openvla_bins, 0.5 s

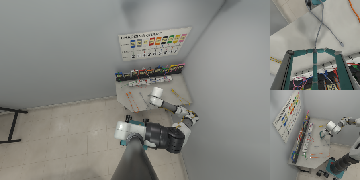R 191 55 1056, 7 13 99, -68 -72 14, 9, tips 0 -13 199, 12 8 199, -4 3 196. Base. Camera 1077, 0 -36 -93

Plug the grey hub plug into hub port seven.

197 121 136 131 125 115 0 128 126 129 131 129 129 126 129 129 128 128 128
